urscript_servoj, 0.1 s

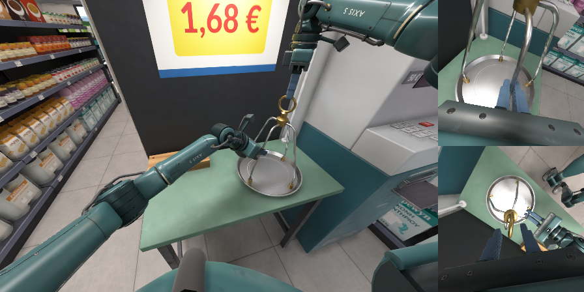R joints 125 33 -117 54 -63 102 139, 559 -312 373, -1 0 -100, -85 52 1, 37. L joints 62 -7 -62 66 -114 50 -13, 521 -242 165, 20 -79 -58, -95 -29 7, 7. Torso joints 346. Base. Camera 115 -12 527, 78 -11 -61, -14 -99 0
servoj([2.1830, 0.5710, -2.0392, 0.9397, -1.0937, 1.7875, 2.4190]) # right
rq_move(169) # right
servoj([1.0836, -0.1191, -1.0903, 1.1600, -1.9857, 0.8808, -0.2315]) # left
rq_move(239) # left
set_torso([0.346])
set_base([0.000, 0.000, 0.0000])

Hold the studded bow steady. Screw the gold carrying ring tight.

servoj([2.1690, 0.5673, -1.9899, 0.9187, -1.1297, 1.8209, 1.8894]) # right
rq_move(139) # right
servoj([1.0844, -0.1193, -1.0902, 1.1602, -1.9858, 0.8813, -0.2315]) # left
rq_move(255) # left
set_base([0.000, 0.000, -0.0001])
